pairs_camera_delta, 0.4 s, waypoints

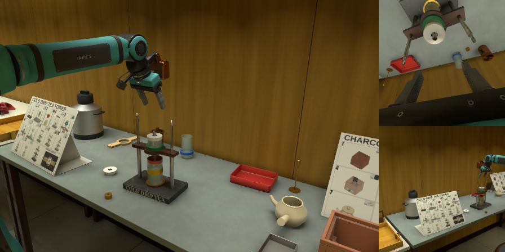R -130 -83 1069, 24 74 62, -81 -20 55, 74. Base. Camera 610, 1 -95 -32

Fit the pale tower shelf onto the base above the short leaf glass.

position x=-1 y=+0 z=+3 rotation rx=-0.1 ry=+0.0 rz=+0.0 | base forward=+52 left=+67 turn_left=+0.0
